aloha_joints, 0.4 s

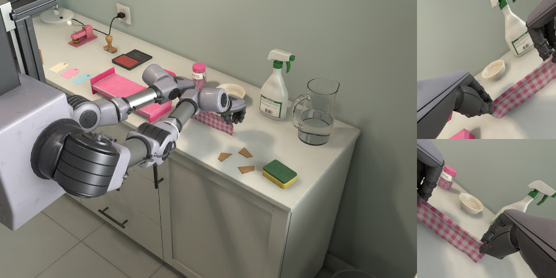R joints 52 -16 33 -21 -38 17, 772 -82 65, 21 3 -98, 98 6 21, 0, tips 15 39 125, 21 51 126, 5 50 126, -11 47 122, -28 49 110. L joints 50 -16 37 -21 -40 16, 767 91 64, 20 -3 -98, -98 4 -20, 0, tips 15 -40 126, 21 -53 127, 5 -52 126, -11 -47 122, -28 -49 110. Torso joints 430. Base. Camera -388 -792 1058, 64 44 -62, 57 -82 1
[0.874, -0.278, 0.640, -0.365, -0.696, 0.279, 0.00, 0.015, -0.040, 0.126, 0.021, -0.053, 0.127, 0.005, -0.052, 0.126, -0.011, -0.047, 0.122, -0.028, -0.049, 0.110, 0.909, -0.283, 0.569, -0.374, -0.658, 0.290, 0.00, 0.015, 0.039, 0.125, 0.021, 0.051, 0.126, 0.005, 0.050, 0.126, -0.011, 0.047, 0.122, -0.028, 0.049, 0.110, 0.430, 0.000, 0.000, 0.000]

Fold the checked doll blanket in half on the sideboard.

[0.701, -0.301, 0.885, -0.349, -0.785, 0.201, 0.00, 0.017, -0.058, 0.120, 0.020, -0.041, 0.123, 0.005, -0.046, 0.124, -0.011, -0.047, 0.122, -0.029, -0.049, 0.110, 0.720, -0.305, 0.849, -0.349, -0.764, 0.197, 0.00, 0.017, 0.056, 0.120, 0.020, 0.041, 0.122, 0.005, 0.045, 0.124, -0.010, 0.047, 0.122, -0.029, 0.049, 0.110, 0.430, 0.000, 0.000, 0.000]
